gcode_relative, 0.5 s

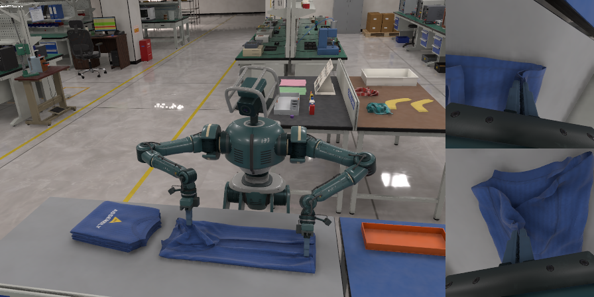R 417 -246 906, 21 0 -98, -98 1 -21, 3. L 470 258 833, 53 0 -85, 85 -1 53, 4. Base. Camera 1748 194 1875, -89 -18 -41, -18 98 -4

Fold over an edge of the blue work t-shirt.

T1 G91 G1 X-34.9 Y-4.4 Z-25.1 A0.0 B-4.6 C0.0 S0.0
T2 G91 G1 X0.0 Y0.0 Z0.0 A0.0 B0.0 C0.0 S5.6
